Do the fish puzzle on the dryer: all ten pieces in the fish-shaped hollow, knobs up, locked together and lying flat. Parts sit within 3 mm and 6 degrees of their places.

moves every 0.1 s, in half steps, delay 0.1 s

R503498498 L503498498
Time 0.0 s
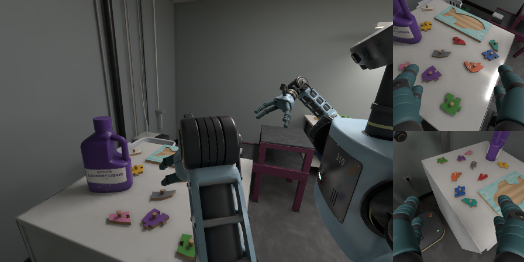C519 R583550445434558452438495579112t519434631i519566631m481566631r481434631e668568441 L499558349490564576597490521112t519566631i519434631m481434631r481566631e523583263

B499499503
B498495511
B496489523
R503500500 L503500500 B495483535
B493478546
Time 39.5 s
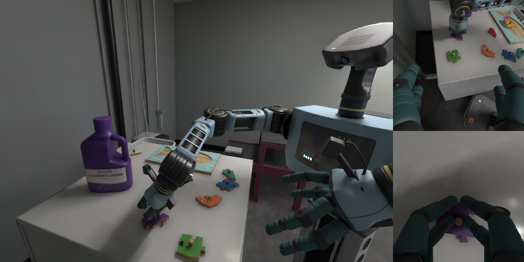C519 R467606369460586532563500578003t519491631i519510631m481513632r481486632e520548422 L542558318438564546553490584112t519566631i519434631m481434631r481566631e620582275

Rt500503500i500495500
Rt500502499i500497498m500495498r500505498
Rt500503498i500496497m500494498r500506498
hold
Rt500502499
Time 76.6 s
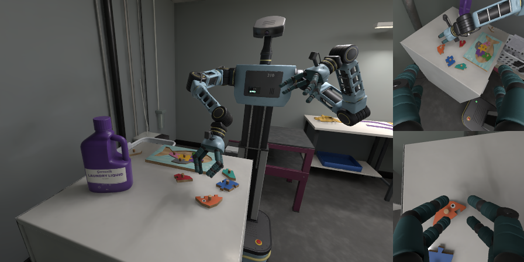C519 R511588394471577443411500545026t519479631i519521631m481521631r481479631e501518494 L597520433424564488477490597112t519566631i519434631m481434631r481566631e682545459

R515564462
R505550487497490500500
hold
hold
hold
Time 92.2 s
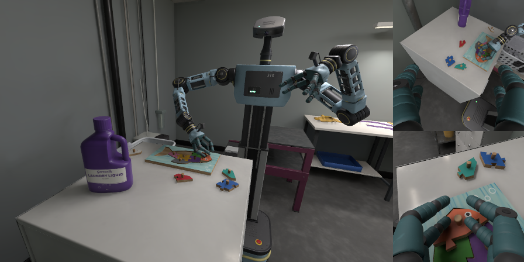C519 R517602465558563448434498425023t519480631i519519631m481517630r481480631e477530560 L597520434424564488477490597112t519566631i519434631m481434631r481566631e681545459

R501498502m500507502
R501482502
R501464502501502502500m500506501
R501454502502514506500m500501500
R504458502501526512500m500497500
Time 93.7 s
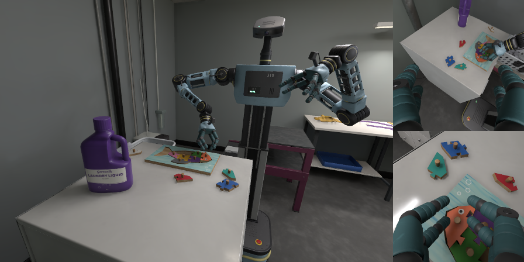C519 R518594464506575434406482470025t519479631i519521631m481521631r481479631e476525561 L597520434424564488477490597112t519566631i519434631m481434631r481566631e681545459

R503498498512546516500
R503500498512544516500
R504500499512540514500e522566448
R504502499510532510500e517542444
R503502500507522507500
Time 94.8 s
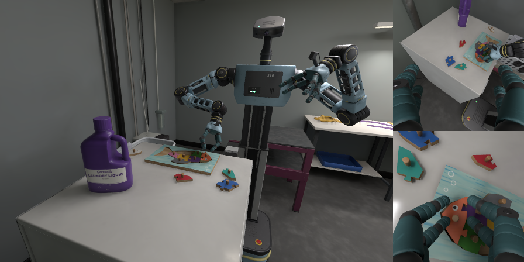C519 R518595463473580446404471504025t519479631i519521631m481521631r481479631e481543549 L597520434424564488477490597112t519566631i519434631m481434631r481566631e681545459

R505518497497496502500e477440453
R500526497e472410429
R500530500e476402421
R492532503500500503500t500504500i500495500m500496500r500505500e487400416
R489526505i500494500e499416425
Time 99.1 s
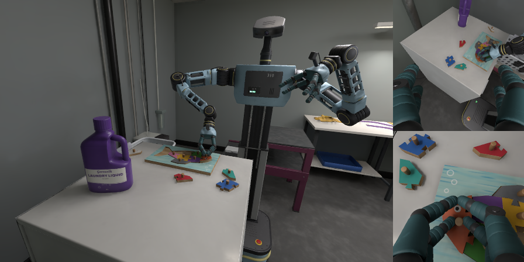C519 R516602463490579439401499514000t519492630i519506631m481514631r481488631e474523545 L597520433424564488477490597112t519566631i519434631m481434631r481566631e681545459

R495510503500502500500e508540529
R497506502t500502500
hold
hold
Rt500502499i500496499
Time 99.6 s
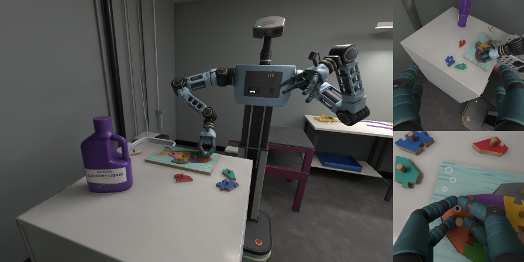C519 R515604463490579440401499515000t519492631i519505630m481514631r481489631e476530550 L597520434424564488477490597112t519566631i519434631m481434631r481566631e681545459

hold
hold
R504498502
R506498501500498500500e502508503
Re503510505
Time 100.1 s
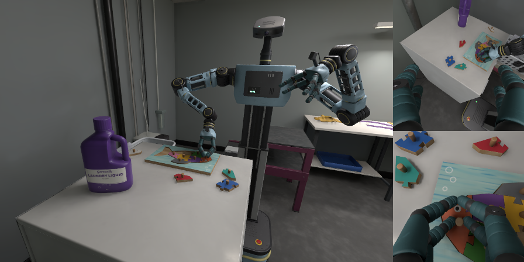C519 R515604463490579440401499515000t519492630i519505631m481514631r481489631e476530550 L597520434424564488477490597112t519566631i519434631m481434631r481566631e681545459

Ri500497498
Rt500497500i500503499m500498499r500500499
Rt500491501i500511500m500503500r500494500
Rt500488501i500515501m500506500r500491500
Rm500507500r500491500
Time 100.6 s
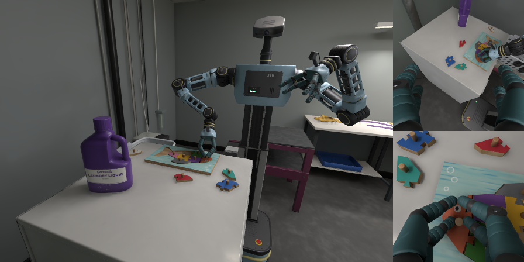C519 R516604463490579440401499514000t519491630i519507630m481514631r481488631e476531551 L597520434424564488477490597112t519566631i519434631m481434631r481566631e682545459

Rt500494500m500505500r500495500
Rm500502500
hold
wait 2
R504480502
R505462497
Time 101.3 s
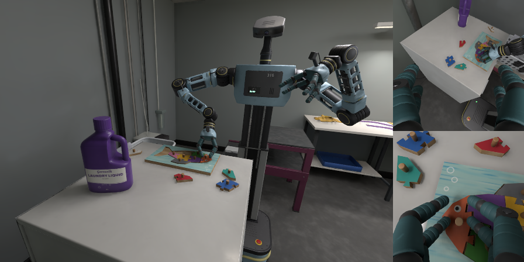C519 R516604463490579440401499514026t519479631i519521631m481521631r481479631e476531551 L597520434424564488477490597112t519566631i519434631m481434631r481566631e682545459

R513448474500496500500
R522446445500492500500
R534458413497486500500
R541474391497484500500
R547488379497482500500
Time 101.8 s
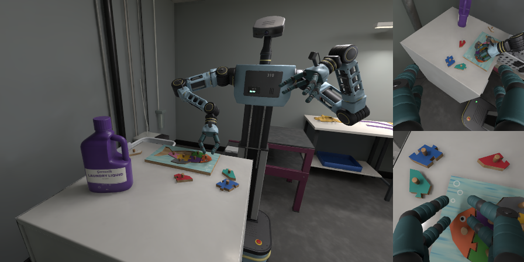C519 R518596458492579440401499512026t519479631i519521631m481521631r481479631e476531546 L597520434424564488477490597112t519566631i519434631m481434631r481566631e682545459

R549494375499482498500
R549496375499480498500
R549496375497480500500
R549498375497480500500
R547502379497482500500
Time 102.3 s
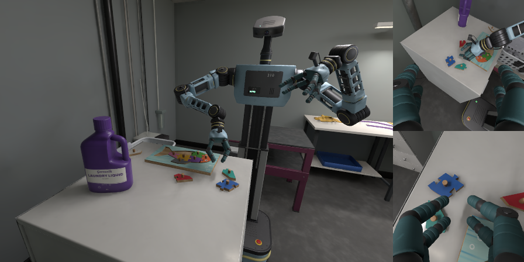C519 R528594431501579439400500498026t519479631i519521631m481521631r481479631e483538526 L597520433424564488477490597112t519566631i519434631m481434631r481566631e682545459

R539516402497486500500
R528526429497490500500
R515524462
hold
R502506499
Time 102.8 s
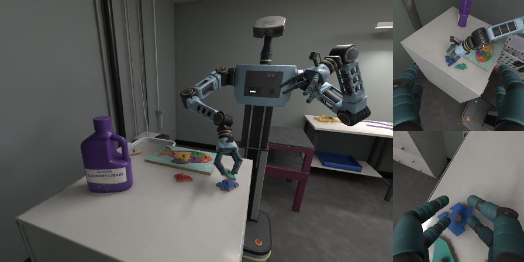C519 R536597411507578438401500488026t519479631i519521631m481521631r481479631e493541511 L597520433424564488477490597112t519566631i519434631m481434631r481566631e682545459

R500502503
R500500503500498500500
hold
hold
hold
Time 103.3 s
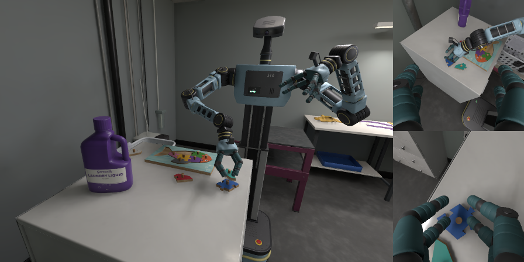C519 R536598411508578438401500488026t519479631i519521631m481521631r481479631e494542511 L597520433424564488477490597112t519566631i519434631m481434631r481566631e682545459

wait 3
R500500503
hold
hold
R500512503
R500526503
R501536502
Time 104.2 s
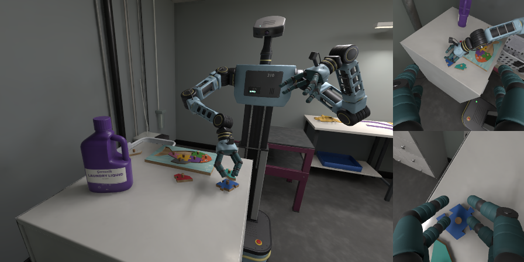C519 R535599411508578438401500487026t519479631i519521631m481521631r481479631e494542511 L597520433424564488477490597112t519566631i519434631m481434631r481566631e682545459

R500536503t500505500i500494500m500495500r500504500
R500528503
R500520503498502501500t500505500i500494500r500504500
Rt500505500i500494500m500495500r500504500
Rt500505500i500494500m500495500r500504500
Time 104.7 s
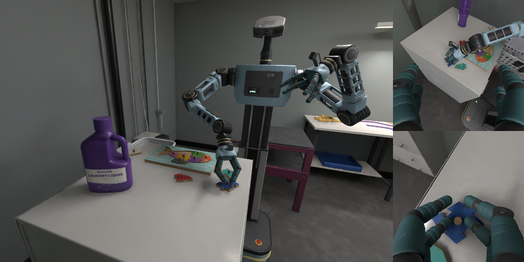C519 R535605411508578438401500488015t519484631i519515631m481516631r481483631e495544511 L597520433424564488477490597112t519566631i519434631m481434631r481566631e682545459

Rt500505500i500494500r500504500
Rt500505500i500494500m500495500r500504500
Rt500505500i500494500m500501500r500499500
Rt500505500i500495500m500501500r500499500
Rt500502499i500498499m500498499r500502499
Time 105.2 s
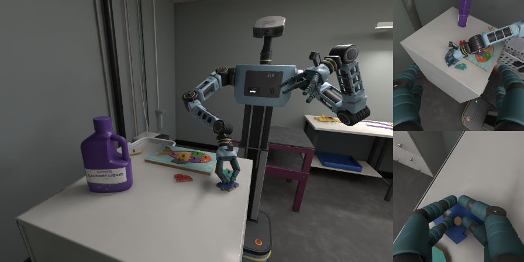C519 R535606411507578438401500488000t519492631i519507632m481513631r481485631e495545511 L597520433424564488477490597112t519566631i519434631m481434631r481566631e682545459

Rt500503498i500494497m500492497r500508498
Rt500507496i500488494m500486495r500514495
Rt500506497i500489495m500488496r500512496
Rt500503499i500495498m500493498r500506498
hold
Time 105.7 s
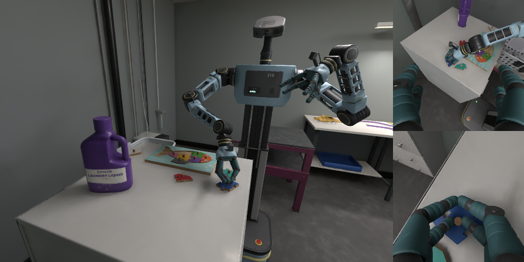C519 R535606411507578438401500488000t519493630i519505631m481512631r481487631e495545511 L597520433424564488477490597112t519566631i519434631m481434631r481566631e682545459

Rt500502499i500496498
Rt500502499r500506498
R500488503
R500466503i500496498
R492442516500498500500
R478426538500494500500
R460430568500490500500t500502499
R440450596500486500500
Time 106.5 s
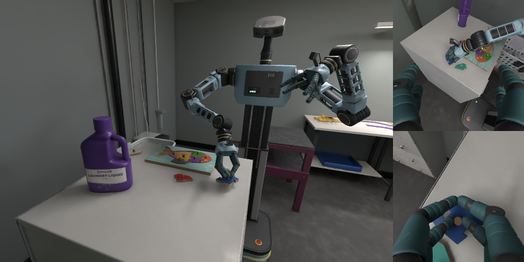C519 R535600412507578438401500488000t519493630i519505631m481512631r481487631e492542513 L597520433424564488477490597112t519566631i519434631m481434631r481566631e682545459

R430470616500482500500
R422486626502480499500
R422494628502480499500
R422498628502480499500
R423500627500480500500
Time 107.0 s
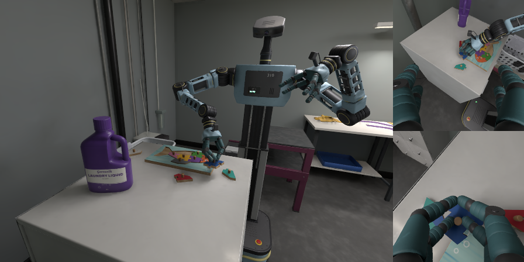C519 R521592434515578439403500476000t519492630i519505631m481512631r481487631e478533534 L597520434424564489477490597112t519566631i519434631m481434631r481566631e682545459

R424500629500480500500i500497498
R422500628500480500500t500502499
R422500628500480500500
R422504626500482500500
R425506623500482500500
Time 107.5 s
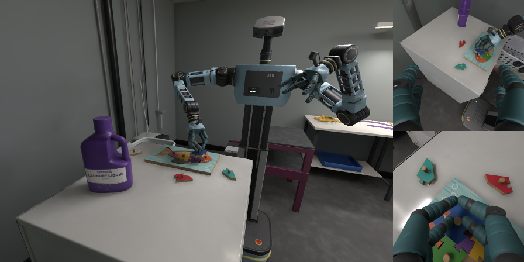C519 R505592459523578441407500463000t519493630i519506630m481512631r481487631e475519559 L597520434424564489477490597112t519566631i519434631m481434631r481566631e682545459

R436514604500484500500
R450526579500488500500
R470532548
R484536526
R494530512501498502500
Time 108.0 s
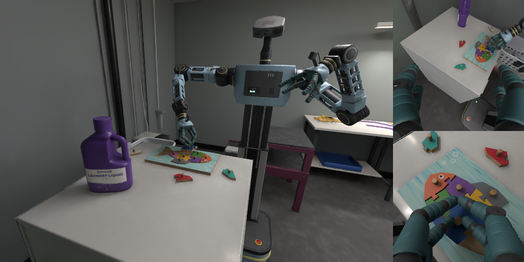C519 R494595478529577444411500454000t519493630i519506630m481512631r481487631e478510572 L597520434424564488477490597112t519566631i519434631m481434631r481566631e681545459

R499518506
hold
hold
hold
hold
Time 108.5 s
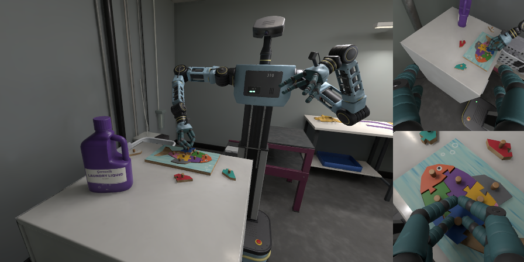C519 R493599479529578444412500453000t519493630i519506630m481512631r481487631e477511571 L597520433424564488477490597112t519566631i519434631m481434631r481566631e681545459

hold
hold
R503498500
R504498499
hold
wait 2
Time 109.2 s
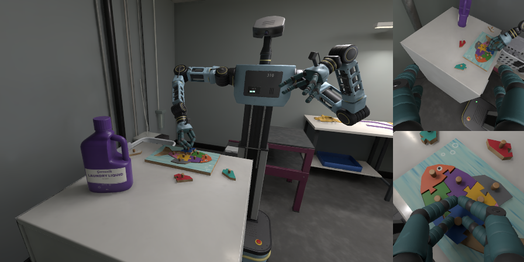C519 R493599479529578444412499453000t519493630i519506630m481512631r481487631e477511571 L597520434424564488477490597112t519566631i519434631m481434631r481566631e681545459

hold
R501500502
R500502503
R500506503
R500510503
R501514502
R501514502
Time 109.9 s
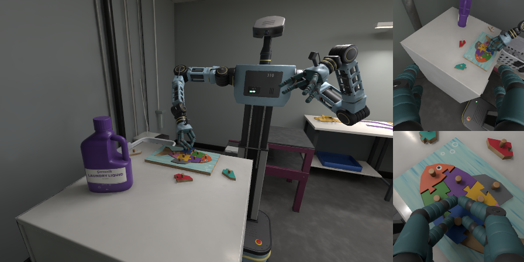C519 R493600479529578444412500453000t519493630i519506630m481512631r481487631e477511571 L597520434424564488477490597112t519566631i519434631m481434631r481566631e681545459

R501514502
R502512499
R502510499
hold
hold
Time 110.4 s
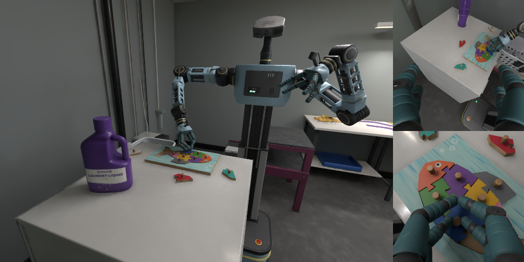C519 R493602479529578444412499453000t519493630i519506630m481510630r481485631e477512570 L597520434424564488477490597112t519566631i519434631m481434631r481566631e681545459

hold
hold
R503500500
R503492500502500499500
R502486496510500498500
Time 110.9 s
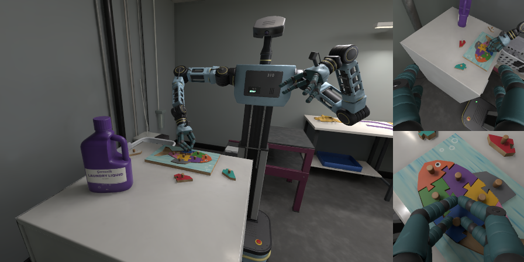C519 R493603479528578444412499453000t519493630i519506630m481510630r481485632e477512570 L597520434424564488477490597112t519566631i519434631m481434631r481566631e681545459

R503482493519500496500
R501486492527500496500
R500490493529502496500
R499494496523502498500
R499498498516502498500
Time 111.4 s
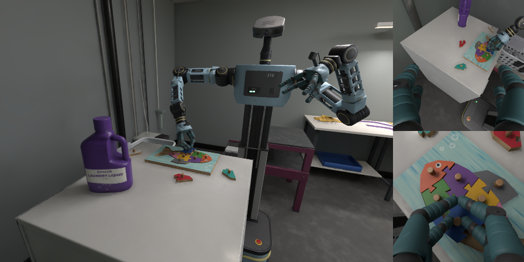C519 R493600478530585456412508454000t519493630i519506630m481511631r481486631e476513568 L597520434424564488477490597112t519566631i519434631m481434631r481566631e681545459

hold
hold
hold
hold
R505496504491498504500
R505494507481498508500
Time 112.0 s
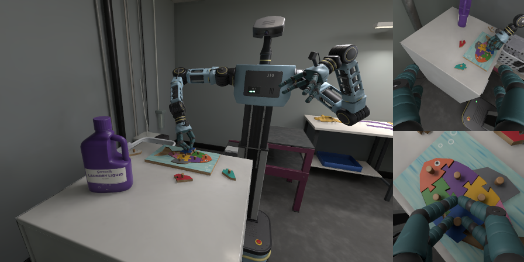C519 R492601478531586460411511455000t519493630i519506630m481511631r481486631e476514566 L597520434424564488477490597112t519566631i519434631m481434631r481566631e682545459

R507492510472498512500
R508494514467500516500
R506494513469500515500e509484530
R507496510476500512500e506492523
R505496507485498506500
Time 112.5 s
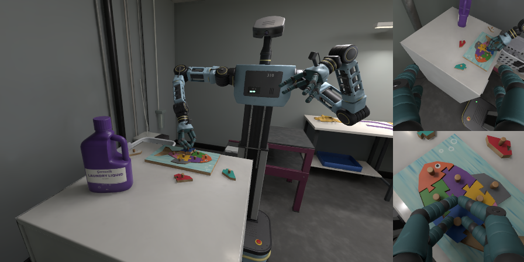C519 R493599479524580445412494454000t519493630i519506630m481511631r481486631e477511571 L597520434424564488477490597112t519566631i519434631m481434631r481566631e681545459

hold
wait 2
R503498500
hold
hold
R504502502498502501500
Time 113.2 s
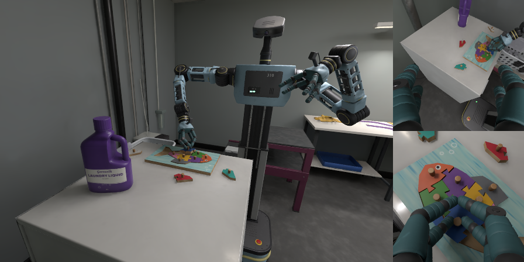C519 R493599480523578441412491453000t519493630i519506630m481511631r481486631e478510573 L597520434424564488477490597112t519566631i519434631m481434631r481566631e681545459

R502504503497502502500
R502506503
R502508503
R501508502
R501508502
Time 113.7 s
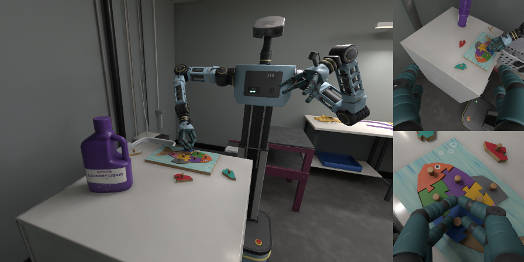C519 R493600480522577440412489454000t519493630i519506630m481511631r481486631e478510573 L597520434424564488477490597112t519566631i519434631m481434631r481566631e681545459

R501506502
R502502503
R502500506500502500500
hold
hold
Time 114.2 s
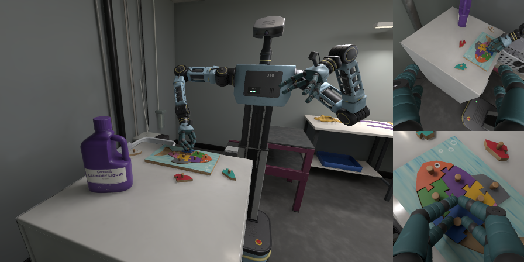C519 R493601480522577440412489454000t519493630i519506630m481511631r481486631e478511572 L597520433424564488477490597112t519566631i519434631m481434631r481566631e681545459

hold
hold
R501500502501500502500
hold
R503500500506500501500
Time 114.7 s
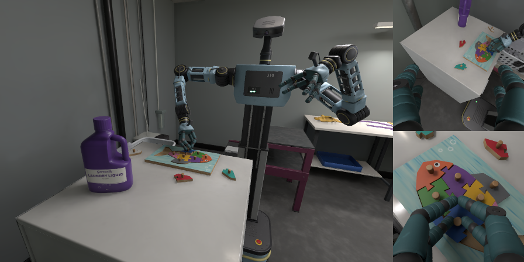C519 R493602480521577440411489455000t519493630i519506630m481511631r481486631e478511573 L597520434424564488477490597112t519566631i519434631m481434631r481566631e681545459

R502502499509500499500
R500504497513500498500
R499506496517500496500
R498506494518500495500t500501500
R500506493517500493500
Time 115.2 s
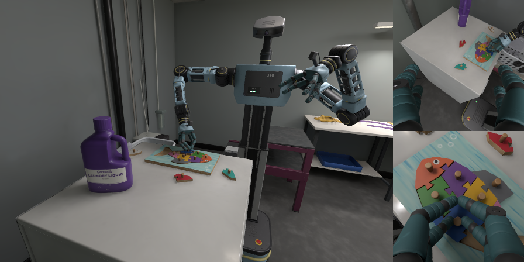C519 R493602480522581445411493455000t519493630i519506630m481511631r481486631e477512571 L597520434424564488477490597112t519566631i519434631m481434631r481566631e681545459

R501506494515500494500
R502506496514500495500
Rt500502499
R502500499506500498500
hold
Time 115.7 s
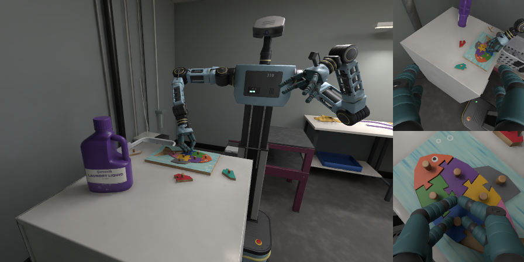C519 R493604479525585454411502454000t519492630i519506630m481511631r481486631e476514567 L597520434424564488477490597112t519566631i519434631m481434631r481566631e681545459

hold
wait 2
Rt500498500i500501500m500498499r500504499
Rt500491501i500510501m500505500r500498500
Rt500486501i500516501m500509500r500494500
Rm500509500r500493500
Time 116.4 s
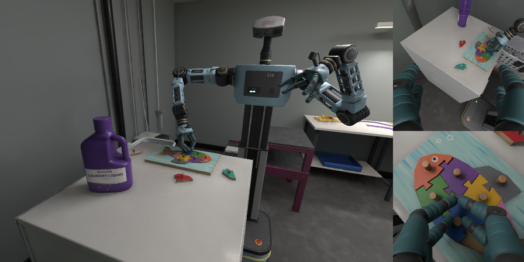C519 R493604478526585455411502454002t519490630i519508631m481513631r481486631e476515567 L597520434424564488477490597112t519566631i519434631m481434631r481566631e681545459

hold
Rt500498500m500503500
Ri500501500
R502496503t500501500
R501480502
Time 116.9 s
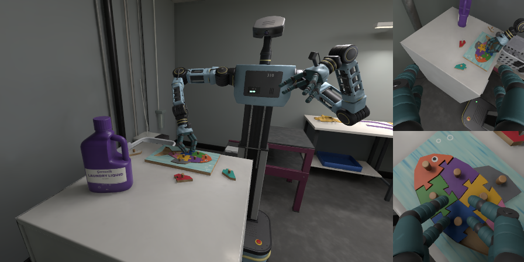C519 R493604478525586455411502454027t519478631i519521631m481521631r481479632e476515567 L597520434424564488477490597112t519566631i519434631m481434631r481566631e681545459

R500462497
R499448471497500500500
R499446442494500499500
R498458406493500497500
R495474381490502497500 L503500500
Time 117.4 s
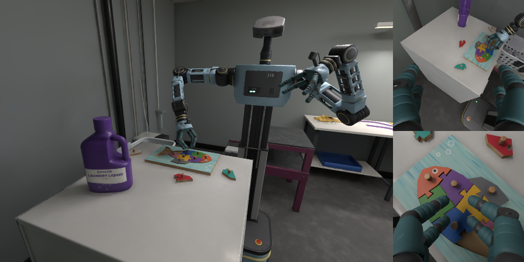C519 R492596473526585453411502454026t519479631i519521631m481521631r481479632e476514567 L597520434424564488477490597112t519566631i519434631m481434631r481566631e681545459

R493488368489502495500
R492494364488502496500
R493496365488502496500
R495496364488502496500
R496498366488502496500
